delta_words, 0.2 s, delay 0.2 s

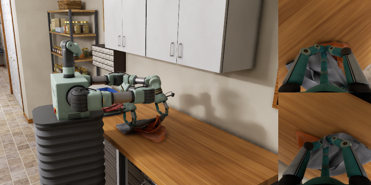R -39 677 1595, 20 95 -24, -42 31 85, 7, tips 0 -3 147, 11 8 146, -13 12 146. L 186 644 1694, 32 92 -24, 38 -35 -85, 0, tips 0 10 145, 7 -2 143, -3 -4 142. Base. Camera 765, 0 28 96, 100 -1 0

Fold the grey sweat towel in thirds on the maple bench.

R left 1 near 1 tipaway 0 open 8t500522485i475484481m524482483 L right 1 up 1 tipaway 0 open 7t500484490i481509487m515511487 B497516500
